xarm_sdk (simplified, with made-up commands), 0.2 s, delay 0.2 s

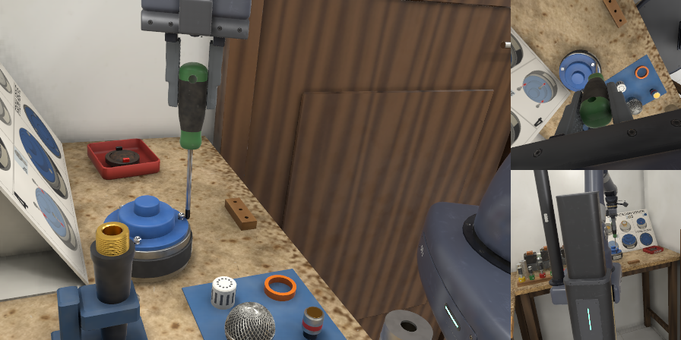R 473 -59 217, -1 -1 -100, -99 -11 1, 32. Camera 401 496 392, -1 -91 -42, -99 -3 11
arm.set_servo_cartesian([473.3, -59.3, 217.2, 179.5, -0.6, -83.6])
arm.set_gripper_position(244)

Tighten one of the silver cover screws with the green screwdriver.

arm.set_servo_cartesian([475.3, -55.7, 217.8, 179.8, -0.1, -135.0])
arm.set_gripper_position(169)
